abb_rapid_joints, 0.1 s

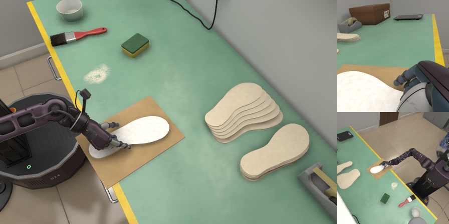R joints -49 51 37 117 10 -54 126, 338 -535 23, 71 -1 -71, -1 -100 0, 50, tips 12 -3 105, 12 83 106, 5 36 61, -8 33 54, -18 33 48. Torso joints 553. Camera 269 -912 729, 28 46 -84, 86 -50 2
MoveAbsJ [-48.8,50.7,36.9,116.7,9.9,-53.6,126.1], vmax, fine, tool0;
g_MoveTo 49.8;
Set_thumb [12.5,-3.0,105.1];
Set_index [12.4,82.6,105.7];
Set_middle [5.1,36.3,61.0];
Set_ring [-8.0,33.5,53.7];
Set_little [-18.1,32.8,48.5];
Set_torso [552.7];

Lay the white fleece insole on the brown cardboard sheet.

MoveAbsJ [-48.8,50.9,37.1,116.9,10.1,-54.0,126.1], vmax, fine, tool0;
g_MoveTo 63.3;
Set_thumb [12.6,-12.6,102.2];
Set_index [12.9,91.1,102.8];
Set_middle [5.1,36.5,61.3];
Set_ring [-8.0,33.4,54.9];
Set_little [-18.0,32.7,49.6];
